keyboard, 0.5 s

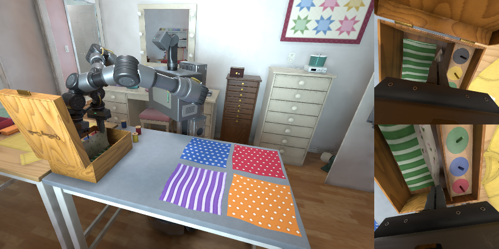R -445 466 893, 0 100 -2, -97 0 26, 2. L -489 466 727, -4 98 -17, -97 0 26, 2. Base. Camera 590, 1 42 91, 100 -3 0

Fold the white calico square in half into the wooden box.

R> d28 f22 s8 x2 L> d29 f23 s7 x2
